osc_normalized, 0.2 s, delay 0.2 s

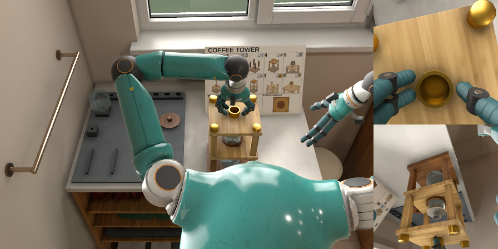R 328 -171 1133, 14 53 -84, -97 24 0, 126, tips 0 -75 146, 12 74 147, -12 74 147. L 390 64 1107, 26 -4 -97, -17 -98 -1, 44, tips 0 31 145, 12 -30 147, -12 -30 147. Base. Camera -471 95 1971, 67 10 -74, 11 -99 -4

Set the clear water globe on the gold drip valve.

[0.000, 0.000, 0.000, 0.000, 0.000, 0.000, -1.00, 0.000, 0.000, 0.000, 0.000, 0.000, 0.000, 0.000, 0.000, 0.000, -0.012, 0.035, 0.102, -0.001, -0.009, 0.028, 0.27, 0.000, 0.000, 0.000, 0.000, 0.000, 0.000, 0.000, 0.000, 0.000, 0.000, 0.000, 0.000]
